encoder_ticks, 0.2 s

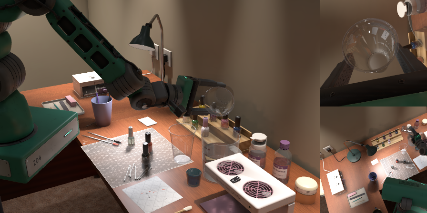R joints -12 0 55 91 -37 -33 61, 599 302 256, 70 67 -25, -20 -15 -97, 77. Torso joints 542. Camera 766 -790 713, -28 87 -40, 95 30 -1
1906,2044,2678,3088,1625,1667,2737,77,542

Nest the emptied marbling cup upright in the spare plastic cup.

1889,1986,2658,3127,1674,1755,2644,74,542
